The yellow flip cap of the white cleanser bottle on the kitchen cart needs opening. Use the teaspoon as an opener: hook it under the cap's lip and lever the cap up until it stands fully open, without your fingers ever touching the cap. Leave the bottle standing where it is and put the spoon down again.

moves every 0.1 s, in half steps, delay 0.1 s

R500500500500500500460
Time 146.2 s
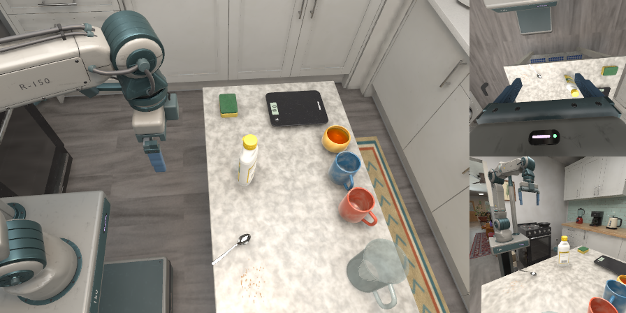C558 R468630340500600500490500600110e391575299

R503504496500504500460
R510510493501512497460
R519522485499526494467
R529532478499538489500
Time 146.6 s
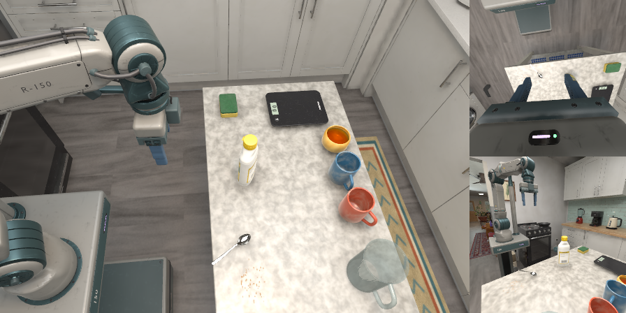C558 R470632339503600500500500600044e391575298

R539544470498550488500
R545554465496560484500
R547560464493564483500
R546562467492566484500
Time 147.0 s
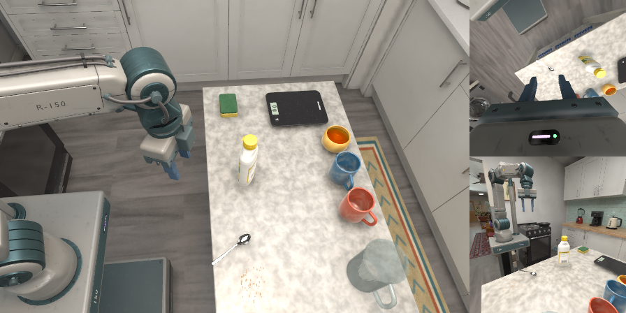C558 R480643332512599494542501591044e393575299

R543566470490566485500
R541568471488564486500
R540568472486564487500
R538568473485566488500
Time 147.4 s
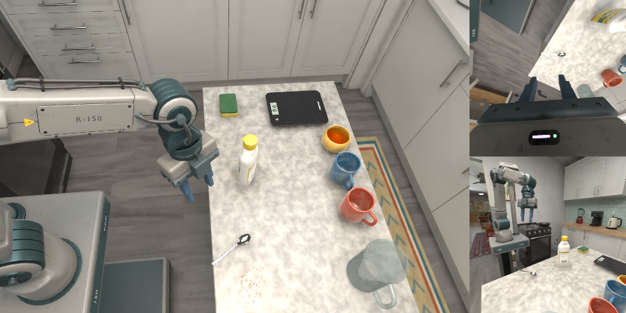C558 R489658325515596478580501560044e403576303

R537570476484566491500
R535574477485566492500
R532576479483566493500
R528574481482566496500
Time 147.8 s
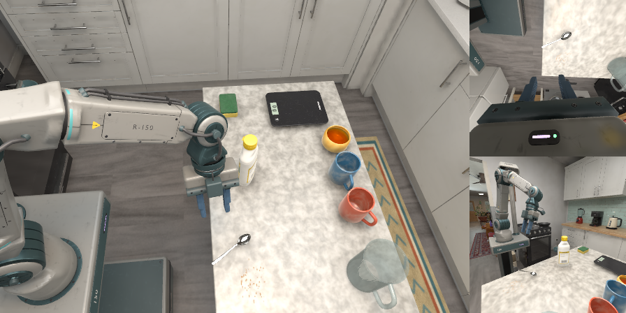C558 R496674320505592461599501513044e421582311

R526576484482564500500
R524578485483564502500
R520580487484566504500
R517580489482566505500
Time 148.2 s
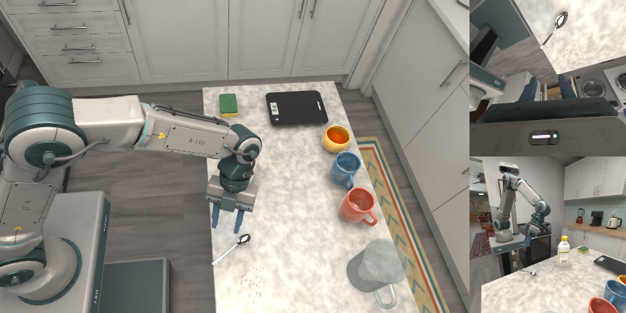C558 R502692317481586453593501464044e442595321

R513584491484562508500
R508588494485560510500
R503586494487550509500
R498580496490538510500
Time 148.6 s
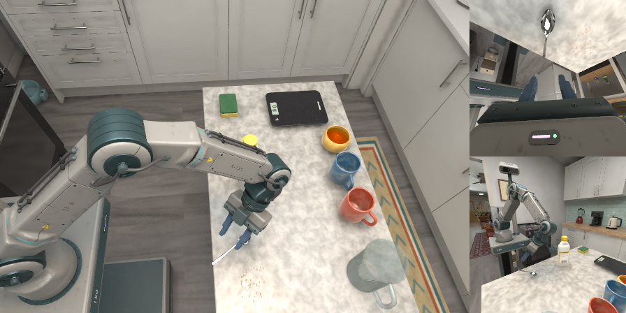C558 R504710315454578457568500427044e460614326

R496564500493524508500
R496546500496512505500
R497526499
R499510498500500500500
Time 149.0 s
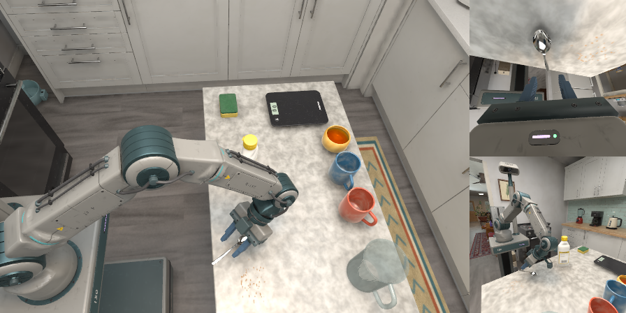C558 R503721315446574460559500419044e466624327

hold
hold
R497500499500500500480
R495510498
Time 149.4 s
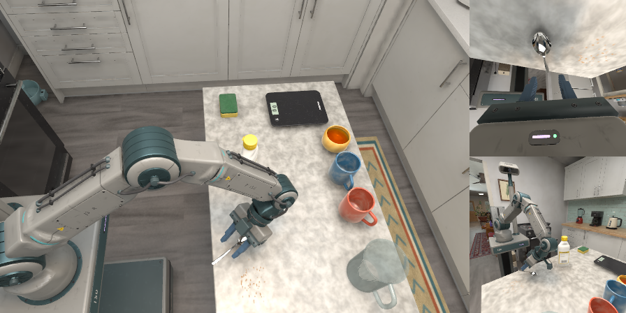C558 R503721315446574460559500419044e466624327

R494524497500498500500
R494536497
R495540498
R496532497
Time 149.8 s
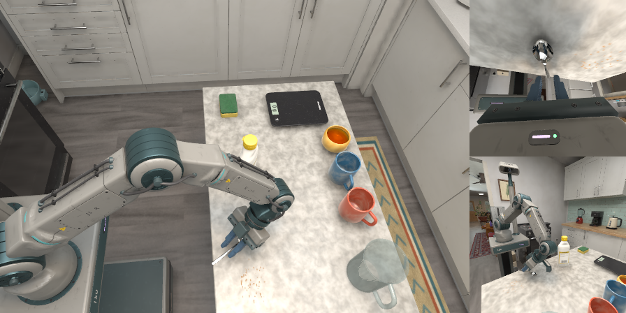C558 R501728315446574460560500420024e467627328

R499518498
R500506500
hold
R500500500500500500476
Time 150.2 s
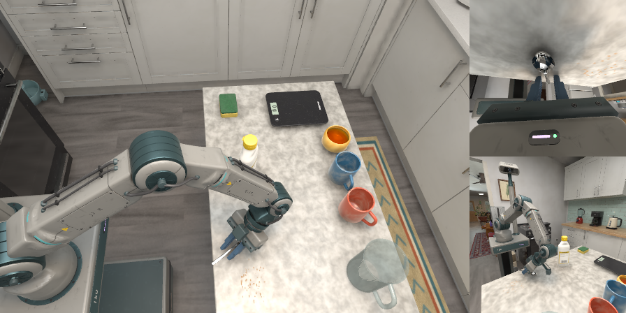C558 R501731314446574460560500420024e468628328

hold
hold
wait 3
R499488494500492500500
R500474487500482500500
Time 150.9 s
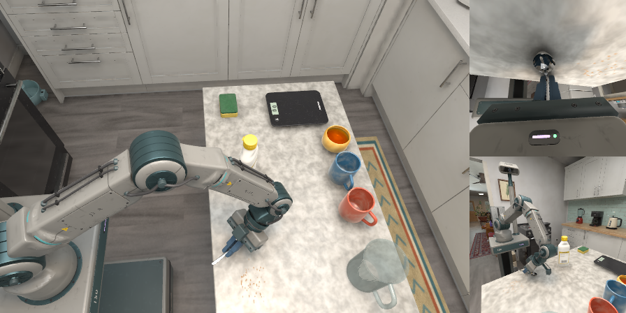C558 R501731314446574459560500420006e468627328

R500450482502472499500e473452496
R499430480502460499500e459434495
R496412484502450499500e441418500
R492402498502442499500e426410501
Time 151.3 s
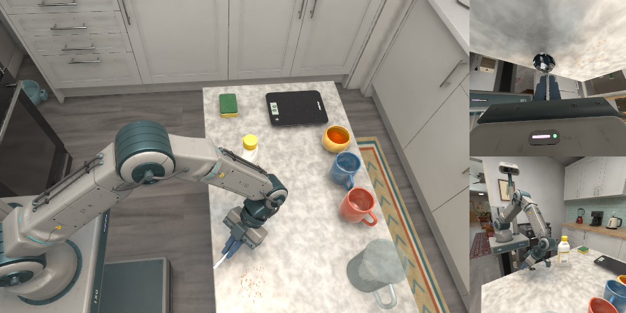C558 R501719310459575448578500438006e459614328

R488400515502440499500
R486406533502440499500
R482414551502442499500
R480422565502442499500
